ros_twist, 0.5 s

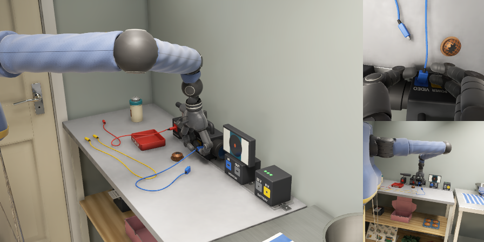R 743 -510 47, 10 2 -99, 8 100 3, 29, tips 0 -27 159, 15 24 160, -15 25 160. Camera -309 -1786 835, 56 74 -37, 79 -62 -3

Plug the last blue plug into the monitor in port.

twist: {linear: {x: -0.064, y: -0.024, z: 0.078}, angular: {x: -0.13, y: -0.09, z: 0.26}}
gripper: {position: 0.021}
thumb: {thumb_x: 0.000, thumb_y: 0.003, thumb_z: 0.001}
index: {index_x: 0.000, index_y: -0.003, index_z: 0.000}
middle: {middle_x: 0.000, middle_y: -0.004, middle_z: 0.000}
